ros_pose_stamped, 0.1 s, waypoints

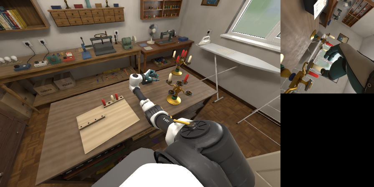R 484 -563 211, -60 -77 -22, 79 -61 -4, 34, tips 15 23 124, 24 71 125, 6 72 125, -10 40 66, -21 39 59. Base. Head -37 46. Camera 57 -53 696, 55 -42 -72, -61 -79 0
pose: {position: {x: 0.4841, y: -0.5632, z: 0.2114}, orientation: {x: 0.695, y: 0.358, z: -0.567, w: 0.261}}
gripper: {position: 0.0339}
thumb: {thumb_x: 0.0151, thumb_y: 0.0226, thumb_z: 0.1242}
index: {index_x: 0.0241, index_y: 0.0713, index_z: 0.1251}
middle: {middle_x: 0.0062, middle_y: 0.0717, middle_z: 0.1247}
ring: {ring_x: -0.0098, ring_y: 0.0400, ring_z: 0.0658}
little: {little_x: -0.0209, little_y: 0.0393, little_z: 0.0593}
base: {forward: 0.0000, left: 0.0000, turn_left: 0.000}
head: {pan: -0.653, tilt: 0.800}

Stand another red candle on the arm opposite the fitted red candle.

pose: {position: {x: 0.5206, y: -0.4878, z: 0.1920}, orientation: {x: 0.767, y: 0.405, z: -0.449, w: 0.214}}
gripper: {position: 0.0356}
thumb: {thumb_x: 0.0152, thumb_y: 0.0213, thumb_z: 0.1243}
index: {index_x: 0.0243, index_y: 0.0717, index_z: 0.1251}
middle: {middle_x: 0.0061, middle_y: 0.0722, middle_z: 0.1247}
ring: {ring_x: -0.0099, ring_y: 0.0400, ring_z: 0.0661}
little: {little_x: -0.0212, little_y: 0.0395, little_z: 0.0587}
base: {forward: -0.0002, left: 0.0000, turn_left: 0.000}
head: {pan: -0.637, tilt: 0.800}
